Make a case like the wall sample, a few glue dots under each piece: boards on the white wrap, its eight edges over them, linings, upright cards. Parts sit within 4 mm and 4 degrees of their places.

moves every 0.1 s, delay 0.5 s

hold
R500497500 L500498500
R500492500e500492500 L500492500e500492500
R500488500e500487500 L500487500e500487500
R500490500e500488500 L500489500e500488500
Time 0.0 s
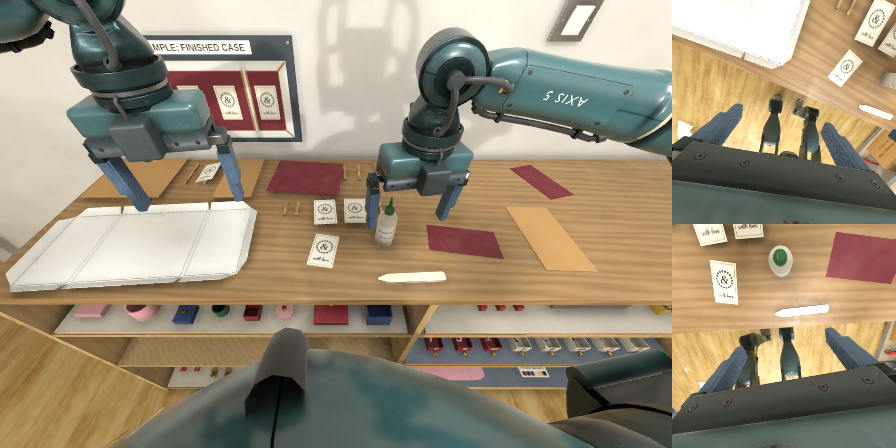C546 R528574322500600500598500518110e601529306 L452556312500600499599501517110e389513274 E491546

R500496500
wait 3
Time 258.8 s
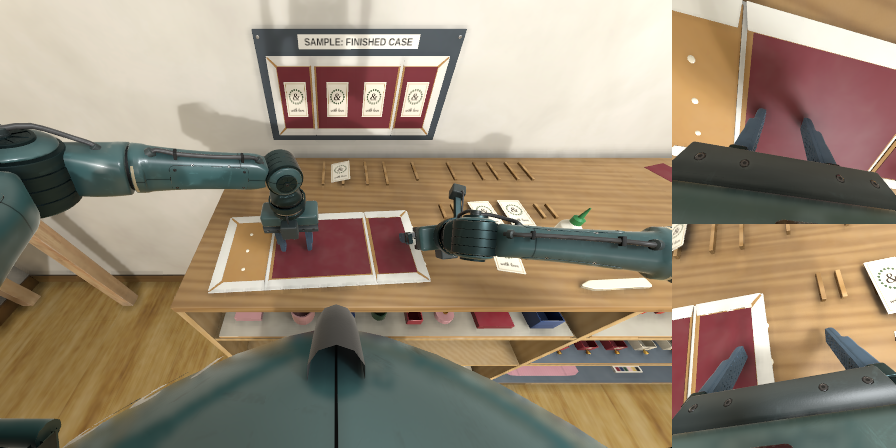C548 R554619346502576565599490508110e618553280 L477620336500600501600500505050e412542305 E500548

hold
R500499500
hold
hold
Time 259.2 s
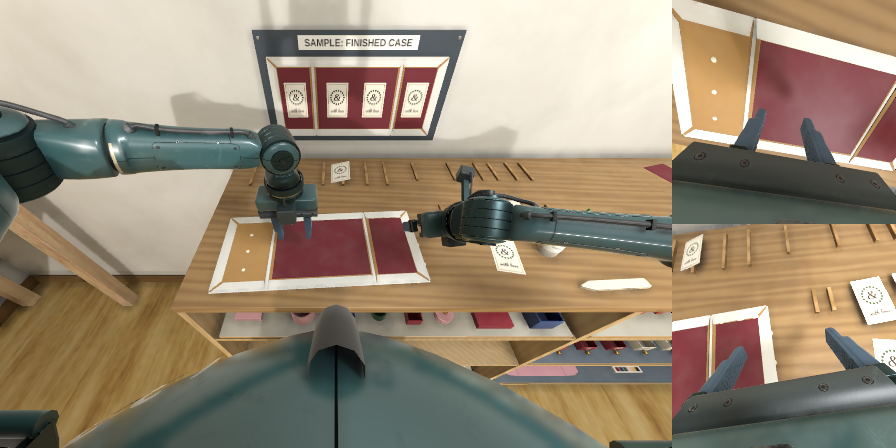C548 R555607346503576565599489508110e620548279 L477607336500600501600500505050e411535305 E500548

hold
R500494500 L501494500
R500485500 L501484500
R500471500 L500470500
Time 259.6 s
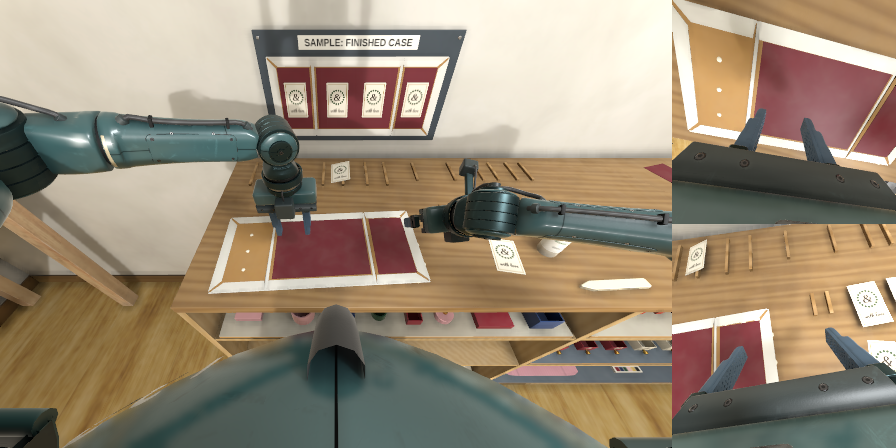C548 R555605346503576565599490508110e620547279 L477606336500600500600500505050e410535305 E500548

R500460500e504481498 L499460499
R500455499e504478498 L500455499
R500456499 L500456499e500477496
R500467500 L500466500
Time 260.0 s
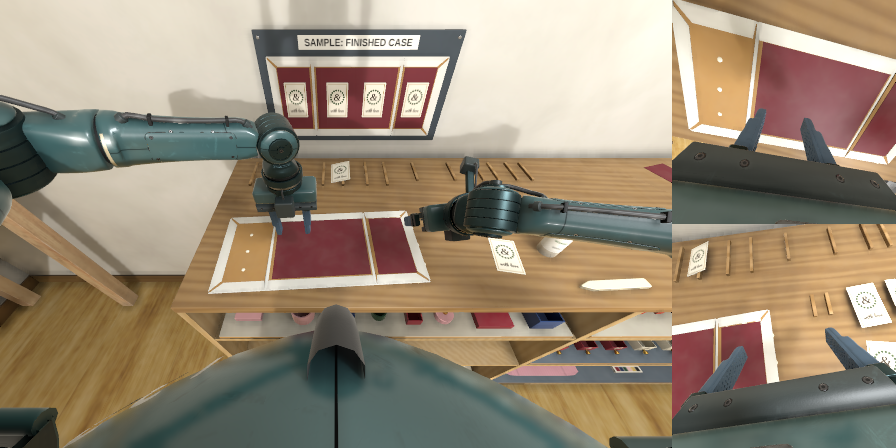C548 R555602346503576565599489508110e621546279 L477603336500600500600500505050e410533305 E500548

R500479500 L501479500
R500490500 L501491500
hold
hold
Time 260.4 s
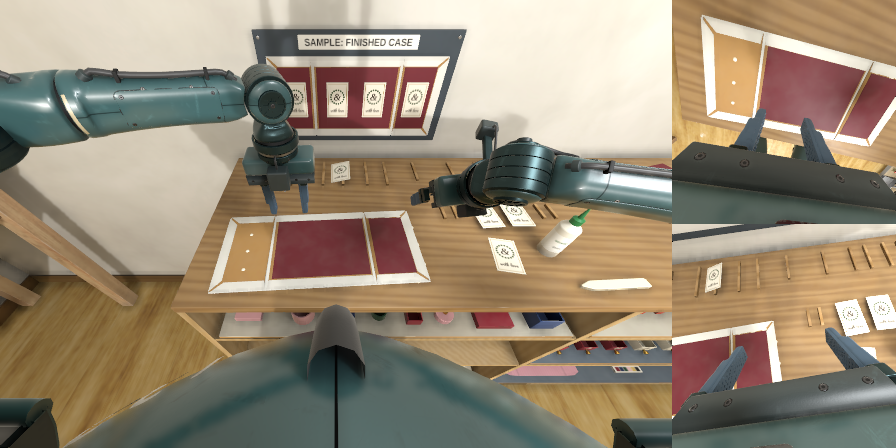C548 R555583346503576565599490508110e622538278 L477584336500600500600500505050e409524303 E500548

hold
hold
B500498500
B500496500
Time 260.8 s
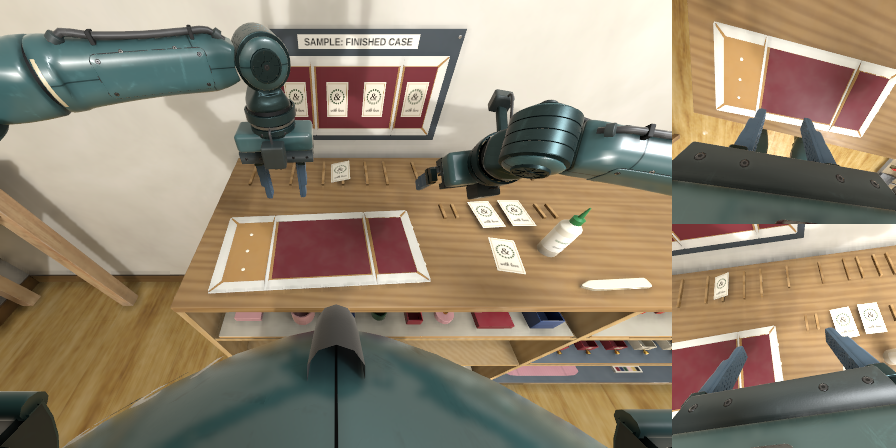C548 R555578346503576565599489508110e622536278 L477578336500600500600500505050e410522303 E500548

B500494500
L500500500 B500493500
B500491500
B500488500
B500486500
B500485500
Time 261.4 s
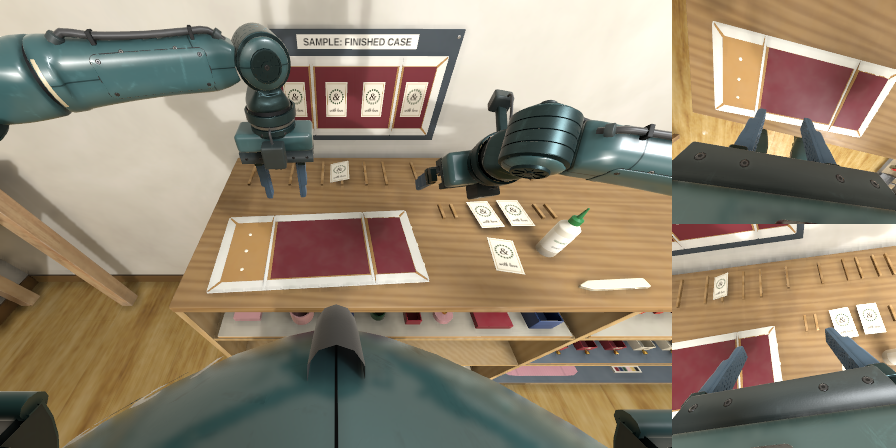C548 R555578346503576565599489508110e622536278 L477579336500600500600500505050e410522303 E500548

B500484500
B500482500
B500480500
B500478500
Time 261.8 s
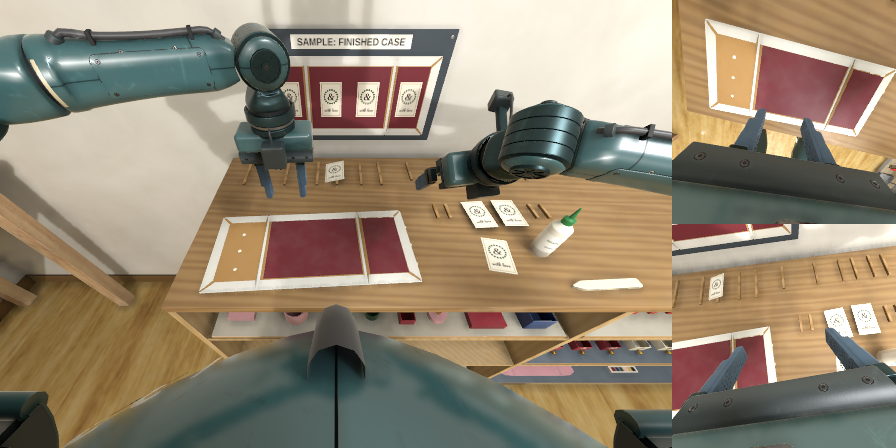C548 R555578346503576565599489508110e622536278 L477579336500600500600500505050e410522303 E500548

B500476500
B500475501
B500473501
B500472500
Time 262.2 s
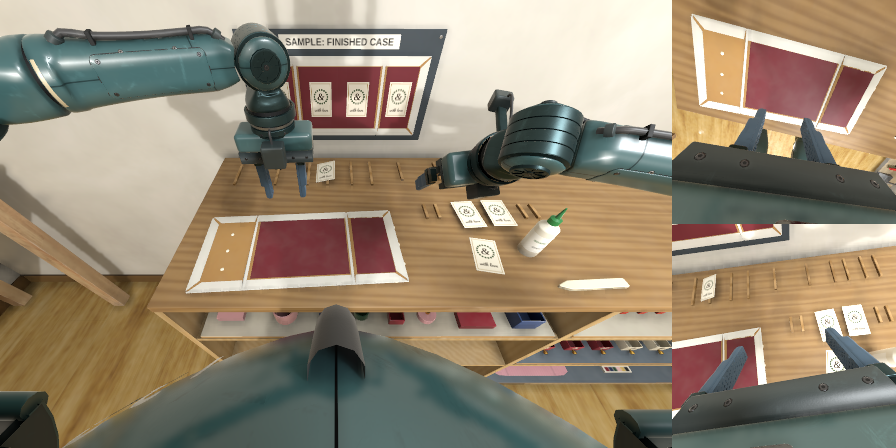C548 R555578346503576565599489508110e621536278 L477579336500600500600500505050e409522303 E500548

B500470500
B500469500
B500468500
B500467500
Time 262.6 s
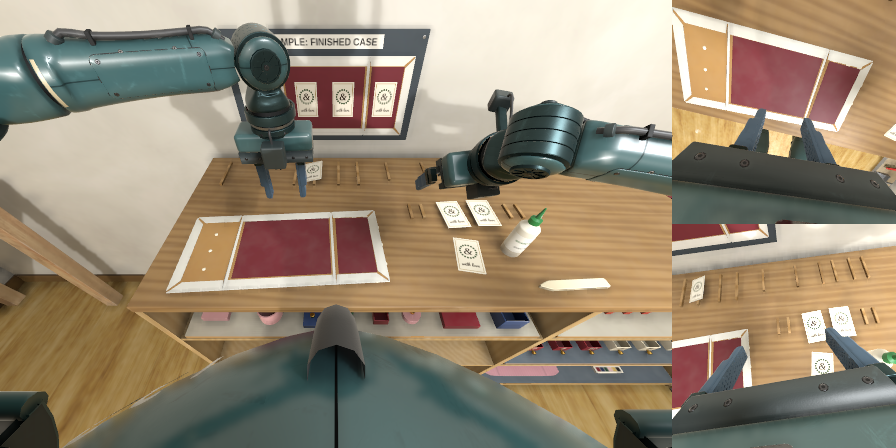C548 R555578346503576565599489508110e620536278 L477579336500600500600500505050e408522303 E500548

B500466500
B500465500
B500463500
B500463500
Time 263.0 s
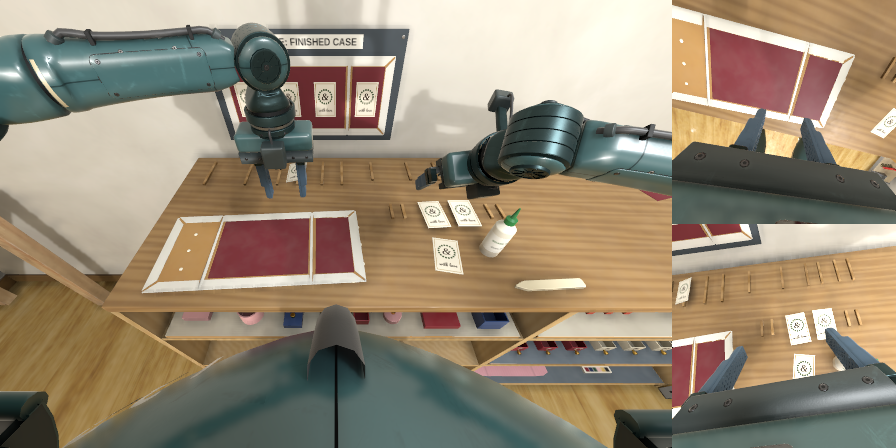C548 R555578346503576565599489508110e622536278 L477579336500600500600500505050e410522303 E500548

B500462500
B500461501
B500461501
B499461500
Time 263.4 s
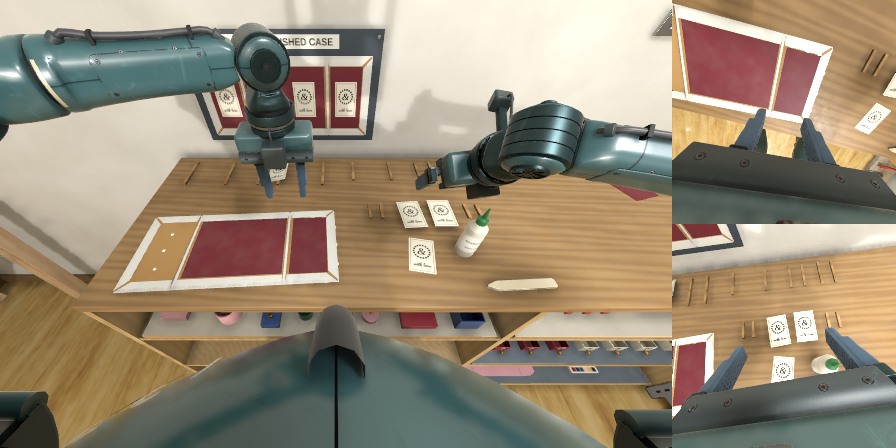C548 R555578346503576565599489508110e620536278 L477579336500600500600500505050e408522303 E500548

B499460500
B500459500
B500459500
B500460500
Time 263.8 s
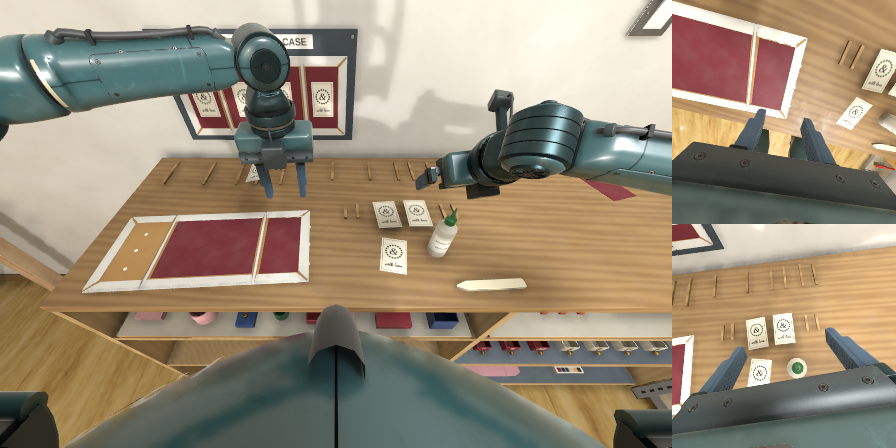C548 R555578346503576565599489508110e619536278 L477579336500600500600500505050e408522303 E500548

B500460500
B500459500
B500459500
B500460501
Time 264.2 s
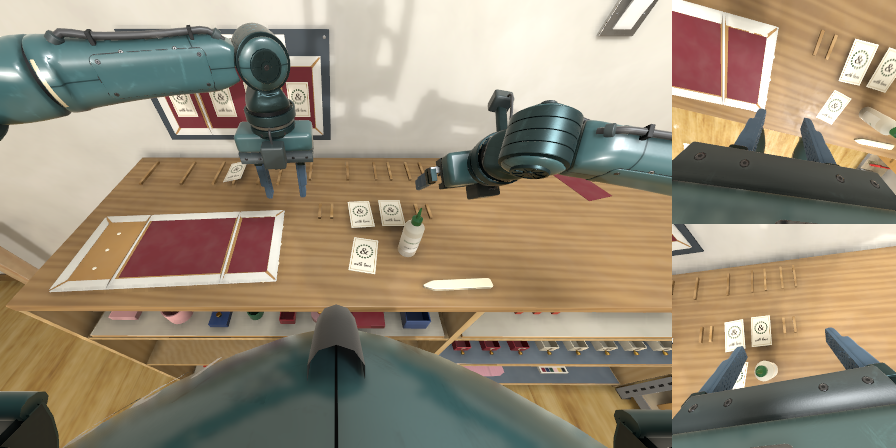C548 R555578346503576565599490508110e621536278 L477579336500600500600500505050e410522303 E500548

B500460501
B500461500
B500461500
B500461500
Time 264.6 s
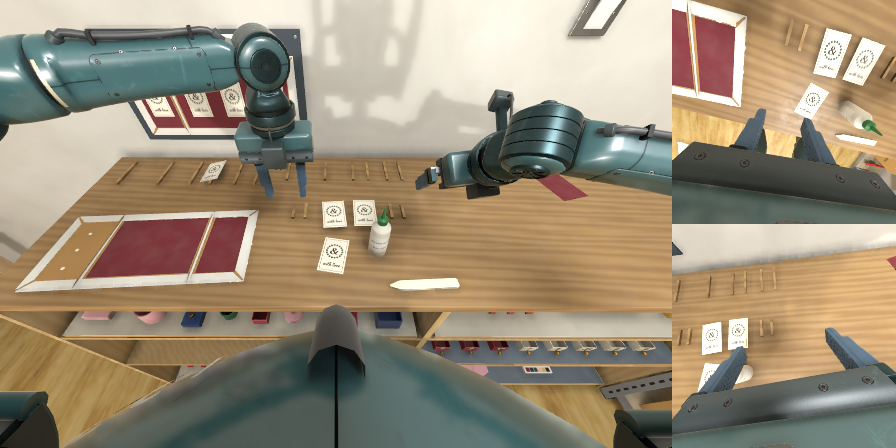C548 R555578346503576565599490508110e621536278 L477579336500600500600500505050e410522303 E500548

B500462500
B500463500
B500464500
B500465500
